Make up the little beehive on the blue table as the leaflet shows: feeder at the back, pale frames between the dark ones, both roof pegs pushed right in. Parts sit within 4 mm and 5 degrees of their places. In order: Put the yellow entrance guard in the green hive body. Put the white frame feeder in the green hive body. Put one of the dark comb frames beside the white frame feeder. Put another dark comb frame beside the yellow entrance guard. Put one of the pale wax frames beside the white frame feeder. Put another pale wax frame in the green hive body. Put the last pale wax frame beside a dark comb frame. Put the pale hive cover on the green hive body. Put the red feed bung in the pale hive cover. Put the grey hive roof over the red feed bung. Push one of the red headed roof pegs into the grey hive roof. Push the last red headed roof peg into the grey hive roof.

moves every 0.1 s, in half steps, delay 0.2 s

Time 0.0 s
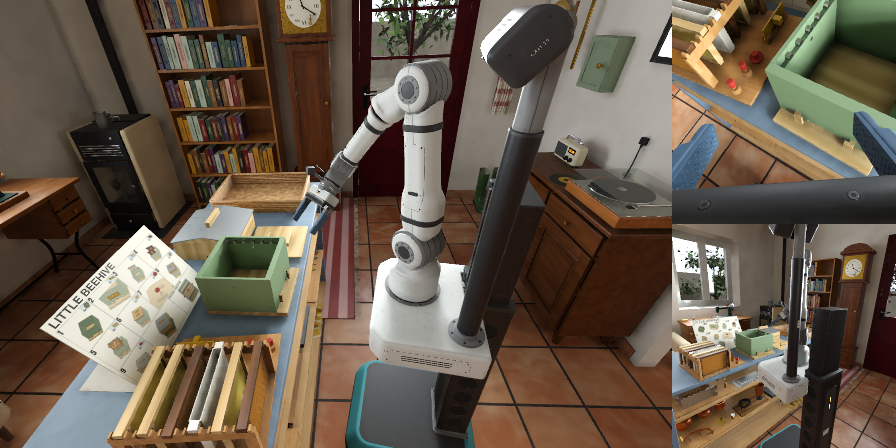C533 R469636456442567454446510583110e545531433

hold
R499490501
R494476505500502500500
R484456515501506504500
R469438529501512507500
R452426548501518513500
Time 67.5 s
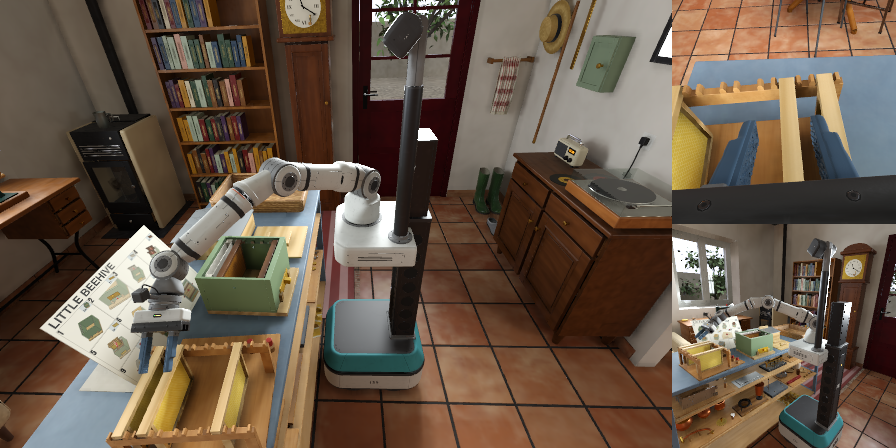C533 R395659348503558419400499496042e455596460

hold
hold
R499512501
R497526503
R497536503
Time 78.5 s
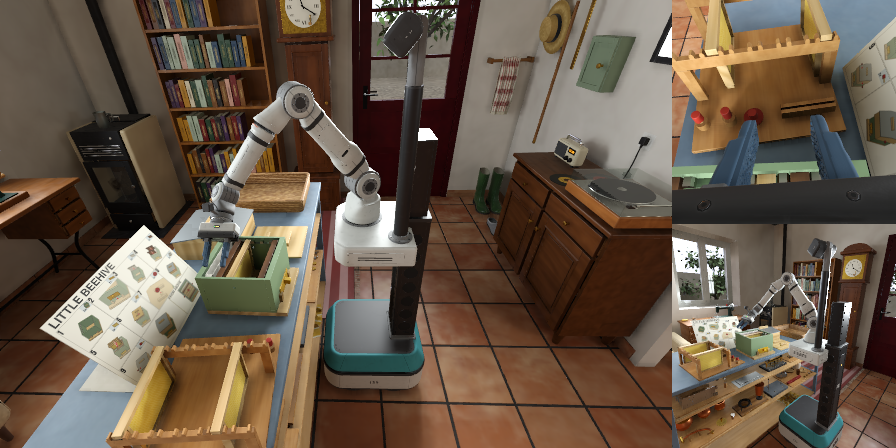C533 R402649421495559419400497504042e465553498

R462498363498496504500
R463502362498496504500
R463506362498498504500
R462510363498498504500
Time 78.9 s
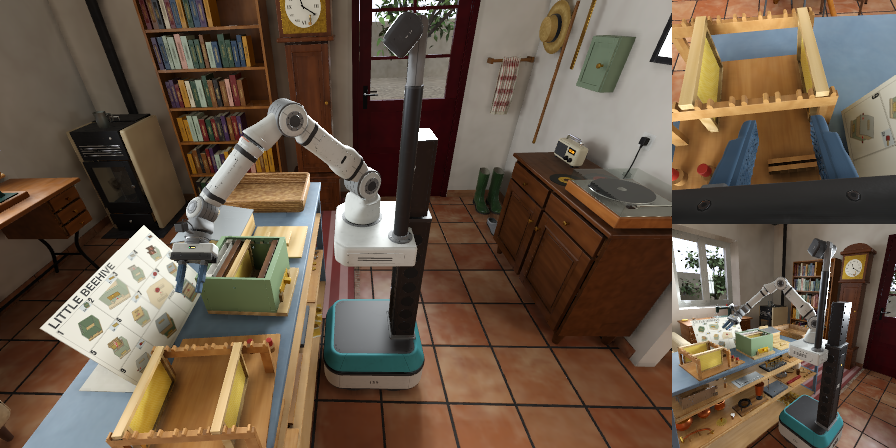C533 R395648393497559419400495501042e460565483

R462518363498498504500
R463526367498496504500
R467536383
R473544404500498503500
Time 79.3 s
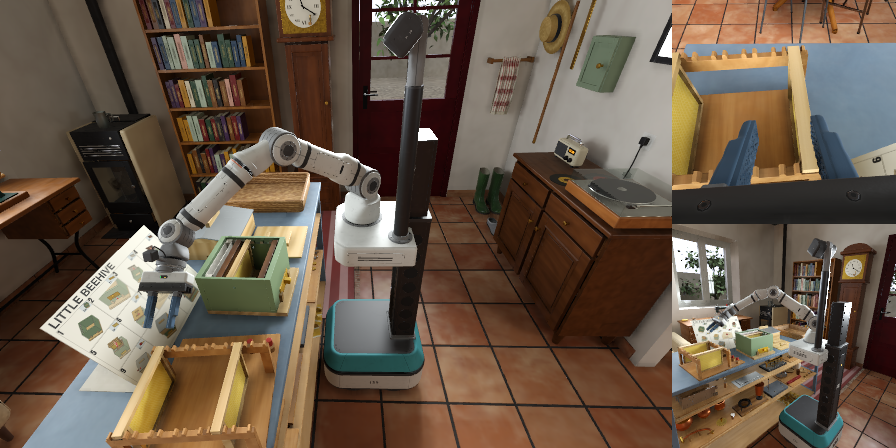C533 R387650366497558419400493498042e453586468

R482548443
R492546474
R497530497
R499512501
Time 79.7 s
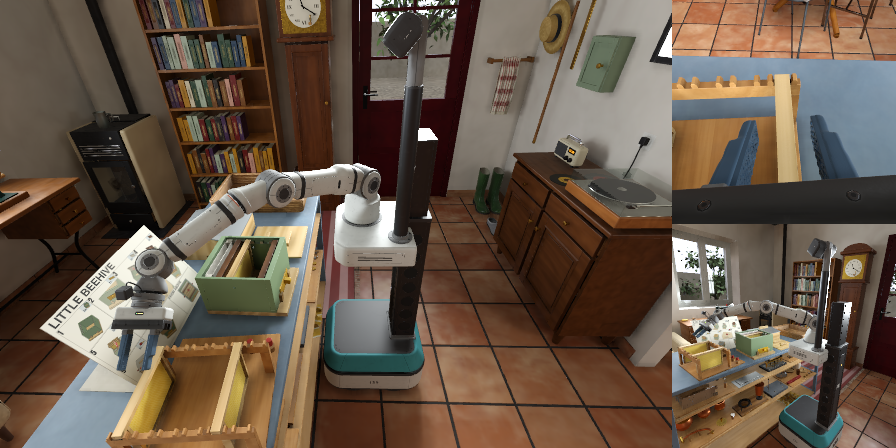C533 R383659349498559419400491497042e450608460

R499502501499500501500
hold
hold
hold
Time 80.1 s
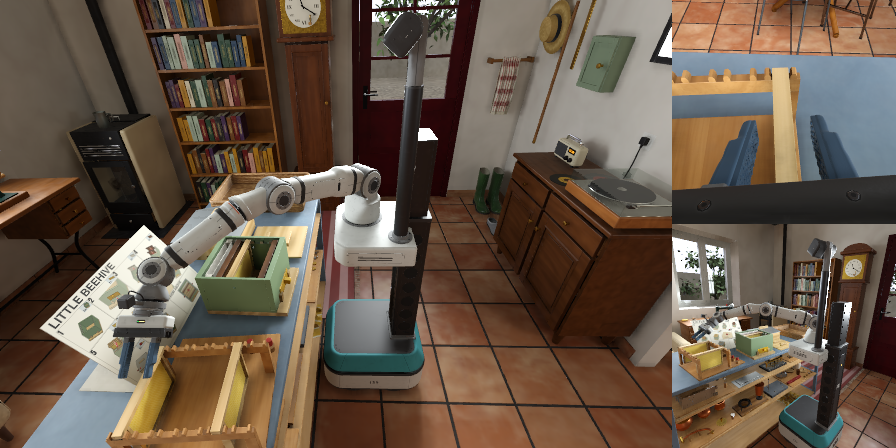C533 R383661349497558419400491497042e450608460

R500512500
R500524500
R500534500
R500534500
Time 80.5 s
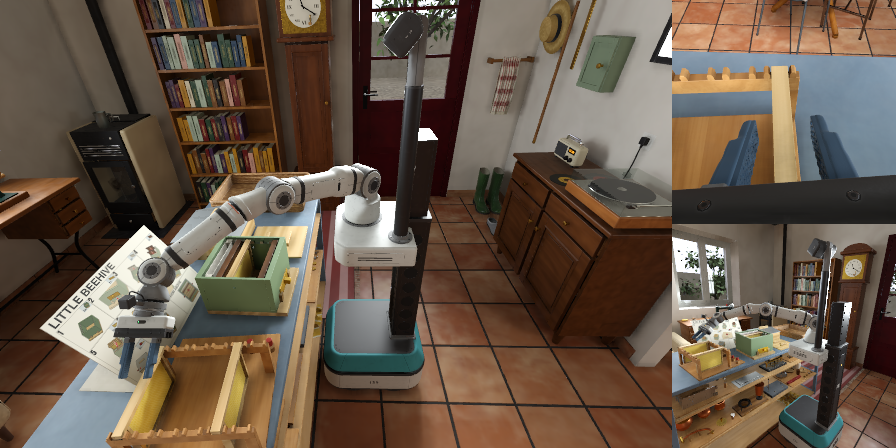C533 R382664349497558419400491497042e450609460

R500532500
R499530501
R500518500
hold
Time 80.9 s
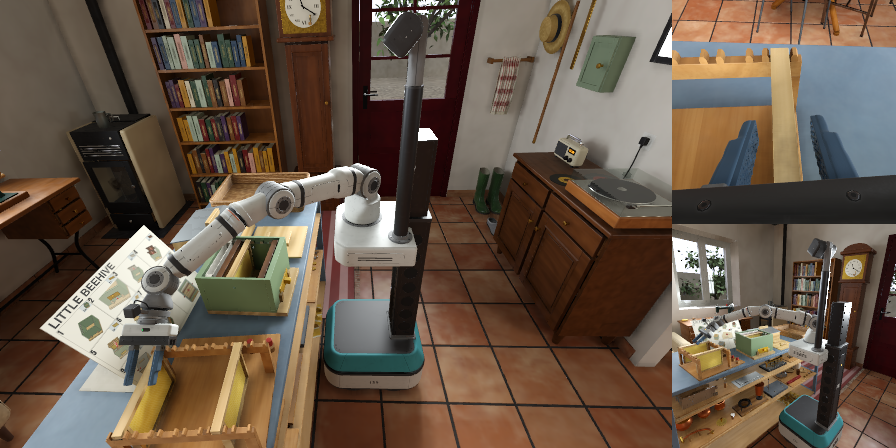C533 R382670349497558419400491497042e449613459

hold
R500498500500500500460
R500500500499500499460
R500500500499500499460
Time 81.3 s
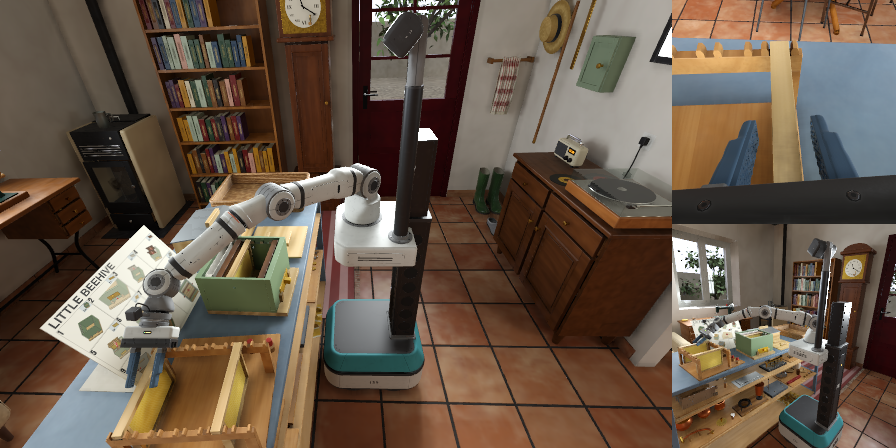C533 R382671349497558419400491497040e449613459

hold
hold
hold
hold
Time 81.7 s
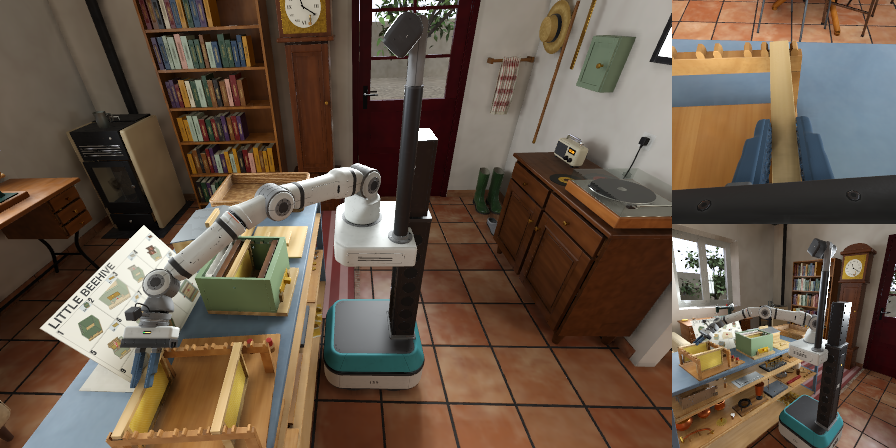C533 R382671349498558418400491497019e449614459

hold
R501482501
R501460501
R500428500
R500406500
R500388500
